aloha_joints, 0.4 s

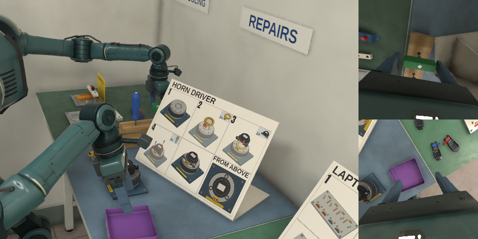R joints 27 64 -21 128 -122 101 50, 407 -333 146, 32 -10 -94, -15 -99 5, 85. L joints 76 29 -69 66 73 -95 -135, 587 212 120, 2 -2 -100, 20 -98 3, 94. Torso joints 383. Base. Camera 293 -1089 707, 25 87 -42, 97 -24 9
[1.323, 0.511, -1.208, 1.150, 1.281, -1.665, -2.357, 0.85, 0.473, 1.110, -0.362, 2.239, -2.126, 1.768, 0.869, 0.77, 0.383, 0.000, 0.000, 0.000]

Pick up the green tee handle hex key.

[1.325, 0.500, -1.209, 1.129, 1.283, -1.668, -2.366, 0.85, 0.473, 1.110, -0.363, 2.239, -2.126, 1.768, 0.869, 0.77, 0.384, 0.000, 0.000, 0.000]
